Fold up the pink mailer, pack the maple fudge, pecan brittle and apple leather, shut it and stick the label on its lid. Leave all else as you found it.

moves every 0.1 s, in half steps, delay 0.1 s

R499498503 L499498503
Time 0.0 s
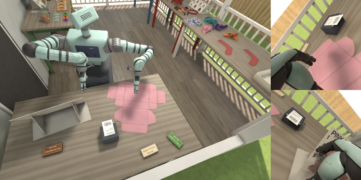C552 R417700415500600500502500400081t513490603i518589604m503590605e345634428 L513710422500600500498500600080t513510603i518411604m503411605e544682510

B499503500
B496510499
B492519497
B488529496
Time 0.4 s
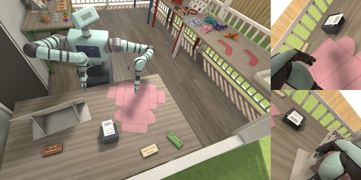C552 R420700417500600500501500400081t513490603i518589604m503590605e350634430 L516710423500600500499500600080t513510603i518411604m503411605e548682512

B484538496
B481545495
B479551494
B477555494
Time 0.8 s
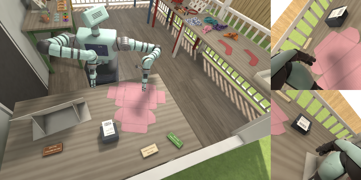C552 R436700424500600500500500400081t513490603i518589604m503590605e362634437 L532710429500600500500500600080t513510603i518411604m503411605e562682516

B476559493
B476561493
L501498502 B475560493
B476558493
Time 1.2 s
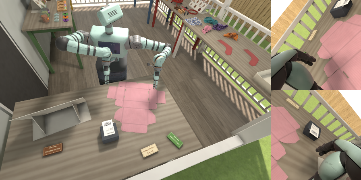C552 R464700436500600500498500400081t513490603i518589604m503590605e393634452 L560710439500600500502500600080t513510603i518411604m503411605e594682526

B478555494
B479550495
B482543495
B485535496
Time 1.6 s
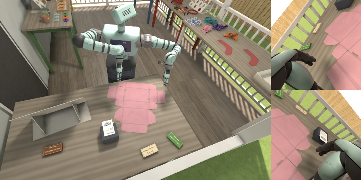C552 R485699445500600500496500400081t513490603i518589604m503590605e414634461 L581710446500600500504500600080t513510603i518411604m503411605e617682532

B489527497
B493518498
B497508499
hold
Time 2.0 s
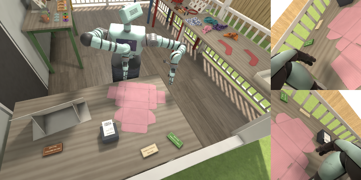C552 R493700448500600500495500400081t513490603i518589604m503590605e422634465 L589710448500600500505500600080t513510603i518411604m503411605e625682534

B499501500
hold
B499502499
B499504499
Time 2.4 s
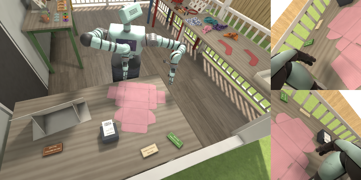C552 R493700448500600500495500400081t513490603i518589604m503590605e422634465 L589710448500600500505500600080t513510603i518411604m503411605e626682534

B498505500
B498505500
B498505499
B497506499
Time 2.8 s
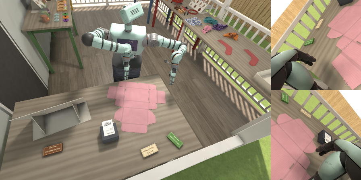C552 R495700449500600500495500400081t513490603i518589604m503590605e424634466 L591710449500600500505500600080t513510603i518411604m503411605e628682535

B497507499
R499498503 B497508499
B497508499
B496508499
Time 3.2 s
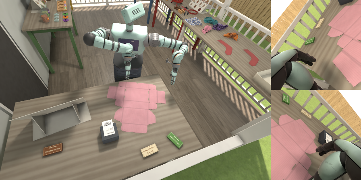C552 R497700450500600500495500400081t513490603i518589604m503590605e427634467 L594710449500600500505500600080t513510603i518411604m503411605e631682535

B496509499
B496510499
B496509499
B496509499
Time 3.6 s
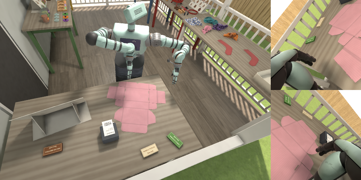C552 R501700451500600500494500400081t513490603i518589604m503590605e431634469 L598710451500600500506500600080t513510603i518411604m503411605e635682537

B496510499
B496510499
B496510499
B496509499
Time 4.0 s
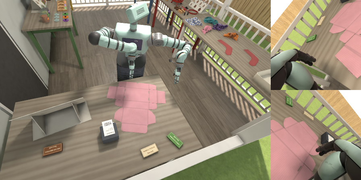C552 R506700453500600500494500400081t513490603i518589604m503590605e436634471 L602710452500600500506500600080t513510603i518411604m503411605e640682538

B496509499
B496509499
B497509499
B497508499
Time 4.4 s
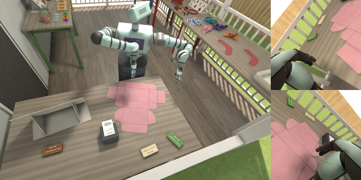C552 R510700455500600500494500400081t513490603i518589604m503590605e440634473 L606710453500600500506500600080t513510603i518411604m503411605e644682539

B497507499
B497507499
B497507499
B497506499
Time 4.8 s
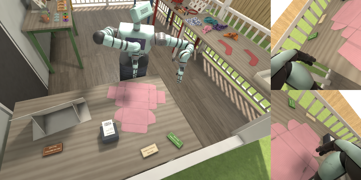C552 R513700456500600500493500400081t513490603i518589604m503590605e443634474 L609710454500600500507500600080t513510603i518411604m503411605e647682540

B498505500
B498504500
B499504499
B499503499
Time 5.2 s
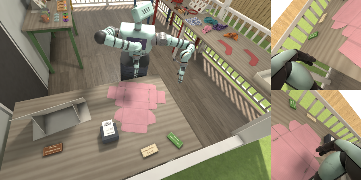C552 R514700456500600500493500400081t513490603i518589604m503590605e445634475 L611710455500600500507500600080t513510603i518411604m503411605e649682540

B499502500
hold
hold
hold
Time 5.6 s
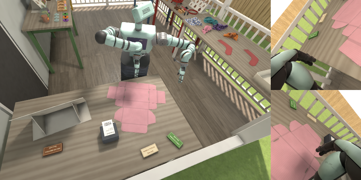C552 R515700457500600500493500400081t513490603i518589604m503590605e445634475 L612710455500600500507500600080t513510603i518411604m503411605e650682540

hold
hold
hold
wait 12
B498499500
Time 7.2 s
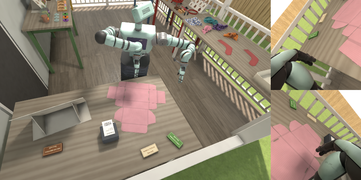C552 R515700456500600500493500400081t513490603i518589604m503590605e445634475 L611710455500600500507500600080t513510603i518411604m503411605e650682540

B489496498
B474492495
B462487494
B456485493
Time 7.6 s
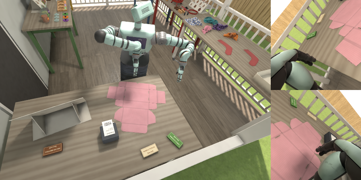C552 R511700466500600501492501400081t513490603i518589604m503590605e441634487 L608710464500600500508500600080t513510603i518411604m503411605e647682550

B457486493
B466488494
B479493496
B496500498
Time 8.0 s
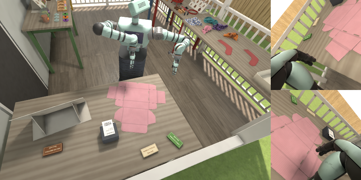C552 R505699483500600500490500400081t513490603i518589604m503590605e437634501 L602709479500600500510500600080t513510603i518411604m503411605e643682561

B513508497
B526516493
B533520491
B532520491
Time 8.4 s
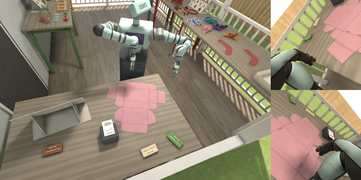C552 R509700472500600500488500401081t513490603i518589604m503590605e440634494 L605710466500600500512500599080t513510603i518411604m503411605e647682549

B523515494
B510506497
hold
hold
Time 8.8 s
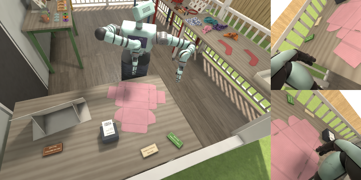C552 R511700466500600500487500401081t513490603i518589604m503590605e442634489 L607710458500600500513500599080t513510603i518411604m503411605e650682542

hold
hold
hold
hold
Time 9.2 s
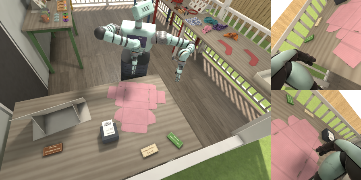C552 R511700466500600500487500401081t513490603i518589604m503590605e442634489 L607710458500600500513500599080t513510603i518411604m503411605e650682541

hold
hold
hold
R500502500 L500500500
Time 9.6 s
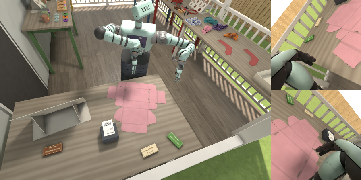C552 R510700466500600500487500401081t513490603i518589604m503590605e442634489 L606710459500600500513500599080t513510603i518411604m503411605e650682542

R498512501e510486506 L498512501e504476504
R498528501e516482510 L499528503e507470505
R499532503e517492507 L499532503e504492503
R499524503e513492509 L498524501500500500500e501506502
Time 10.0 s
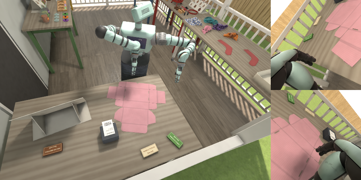C552 R510706466500600500487500401081t513490603i518589604m503590605e445632490 L607716459500600500513500599080t513510603i518411604m503411605e651679542

Re513482512 Le499500503
R498496505
hold
hold
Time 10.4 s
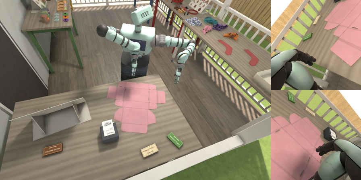C552 R510706466500600500487500401081t513490603i518589604m503590605e446630492 L606717459500600500513500599080t513510603i518411604m503411605e651679543

hold
hold
Rm500497500
Ri498500500m500480498
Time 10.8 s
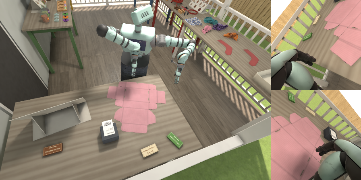C552 R510707466500600500487500401081t513490603i518589604m503589605e446630492 L606717458500600500513500599080t513510603i518411604m503411605e651679543

Ri496500500m500457483
Ri495500500m502452463 L499498503
Rm502468462
Rm502487475
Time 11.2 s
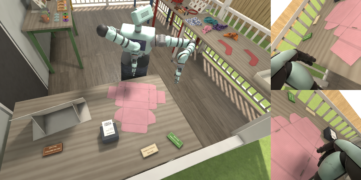C552 R510707466500600500487500401063t513490603i514589604m504542581e446630491 L607717459500600500513500599080t513510603i518411604m503411605e651679543

hold
Rm500499495
hold
R502502504502500499500
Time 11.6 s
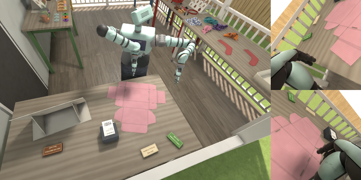C552 R510707466500600500487500401060t513490603i513587604m505536564e446630491 L607717459500600500513500599080t513510603i518411604m503411605e651679543

R508508507506502495500
R518520513515506486500e499518489
R530532519524510477500e498530483
R542540526534514469500e496548475
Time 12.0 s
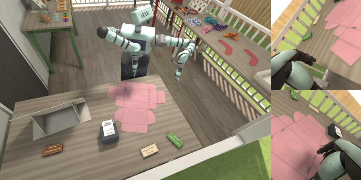C552 R515711469510599511483513402060t513490603i513587604m505536562e446634489 L607717459500600500513500599080t513510603i518411604m503411605e651679543

R555544533543520460500e494560471
R568544537552528451500e491578469
R582536542561536444500e491594469
R591526537572544439500e488608472
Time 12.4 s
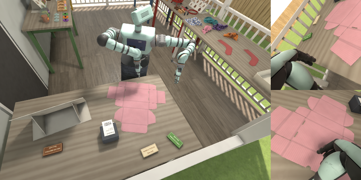C552 R532720477548578541476556421060t513489603i513587604m505536562e445651482 L607717459500600500513500599080t513510603i518411604m503411605e651679543

R596510525582554432500e487620479
R597494505592566429500e481632489
R588480480604578427500e483644502
R570466458619588424500e480650517
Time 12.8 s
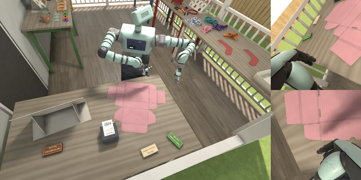C552 R552719480589519541490597476060t513489603i513587604m505536562e444671479 L607717459500600500513500599080t513510603i518411604m503411605e651679543

R543450447633592422500e476642532
R508446445643588423500e472628543
R474460439647580428500e470616551
R449490434652576432500e473608558
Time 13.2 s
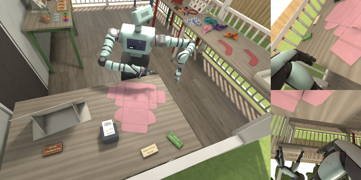C552 R558706462578464449562550560060t513489603i513587604m505536562e438705487 L607717459500600500513500599080t513510603i518411604m503411605e651679543

R432524436652574437500e480598562
R426552452644568443500e488586560
R434564475631562449500e498568553
R444566499619558456500e505550540
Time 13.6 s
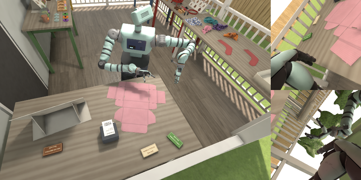C552 R543716450537518409590467530060t513489603i513587604m505536562e435719496 L606717459500600500513500599080t513510603i518411604m503411605e651679543

R451562518606556462500e510540533
R455560530596554467500e514536529
R455554539582552476500e515532526
R453546540568550484500e515530526
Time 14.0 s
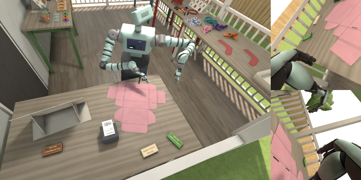C552 R531733456515580442571450450060t513489603i513587604m505536562e437730506 L607717459500600500513500599080t513510603i518411604m503411605e651679543

R455538540557546489500e517528525
R459530539548542494500e519524524
R462522535541538497500e518522522
R465516533533532499500e517520520
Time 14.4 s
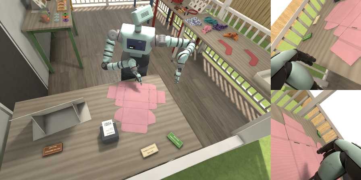C552 R522741464508595469549469418060t513489603i513587604m505536562e439734510 L607717459500600500513500599080t513510603i518411604m503411605e651679543

R468512530525528501500e514518518
R472508525519522502500e512514514
R479504520514518502500e510510511
R485502514510512502500e509508509
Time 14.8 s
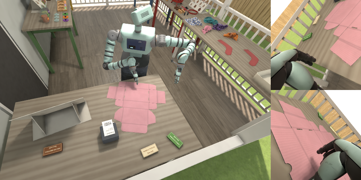C552 R515744471504599487530486406060t513489603i513587604m505536562e442738515 L607717459500600500513500599080t513510603i518411604m503411605e651679543

R491500509505506502500e507504505
R496500504503504501500e504502503
hold
hold
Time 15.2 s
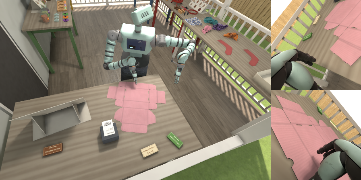C552 R514745472503599489527489404060t513489603i513587604m505536562e443739515 L607717459500600500513500599080t513510603i518411604m503411605e651679543

hold
hold
hold
R497496504
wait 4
L502502499
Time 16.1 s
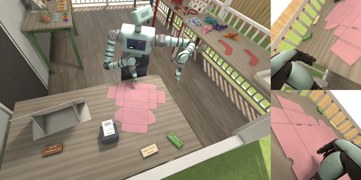C552 R514744472503599489527489404060t513489603i513587604m505536562e443739516 L607717459500600500513500599080t513510603i518411604m503411605e651679543

L507508492499502503500e498522496
Re499500498 L509518487501504506500e496544493
L505528479502508508500e494562488
L497536472503512510500e487572475
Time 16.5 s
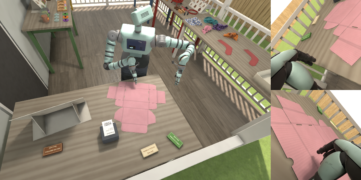C552 R514744472503599489527489404060t513489603i513587604m505536562e443739515 L608721455496600501516499599080t513510603i518411604m503411605e650687541

L480546465504518512500e480582461
L456554457505526513500e472586445
L427558449503536514500e459588427
L397554447500546513500e444584412
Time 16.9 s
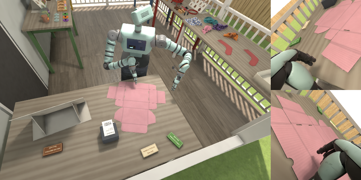C552 R514744472503599489527489404060t513489603i513587604m505536562e443739515 L598734446487599507536498593080t513510603i518411604m503411605e644706528

L369546445499554512500e430570397
L345534451497562508500e418554387
L329518459493566504500e408534385
L326504471488566499500e404516390
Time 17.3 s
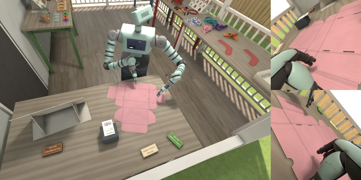C552 R514744472503599489527489404060t513489603i513587604m505536562e443739515 L566742434486598513574501567080t513510603i518411604m503411605e626718503

L333492484485566496500e404498398
L350486495483562493500e408486412
L373484501482554491500e416478428
L398484507485546492500e432476445
